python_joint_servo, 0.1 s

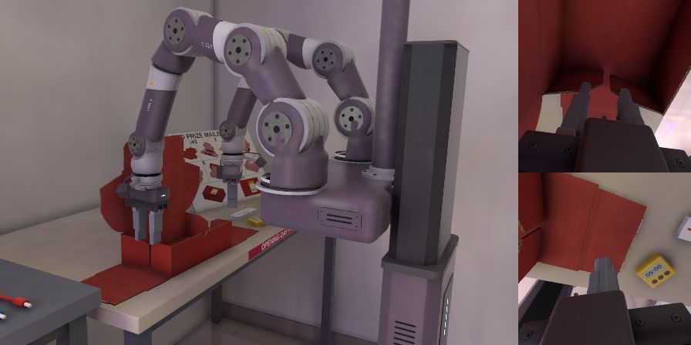R joints 0 28 36 92 0 25 -27, 434 -192 89, -1 0 -100, 45 -89 -1, 0. L joints -4 33 30 94 0 22 -86, 445 157 83, 2 0 -100, -100 0 -2, 37. Torso joints 723. Base. Camera -293 926 435, 49 -85 -18, -87 -50 2
right.servo_j([0.008, 0.489, 0.628, 1.598, 0.006, 0.435, -0.479])
right.gripper.move(0.000)
left.servo_j([-0.078, 0.575, 0.525, 1.634, 0.008, 0.389, -1.504])
left.gripper.move(0.037)
torso.move(0.723)
base.move(0.000, 0.000, 0.000)

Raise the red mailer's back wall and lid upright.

right.servo_j([0.075, 0.546, 0.637, 1.557, -0.048, 0.407, -0.250])
left.servo_j([-0.076, 0.604, 0.529, 1.617, 0.008, 0.387, -1.506])
left.gripper.move(0.039)
torso.move(0.722)
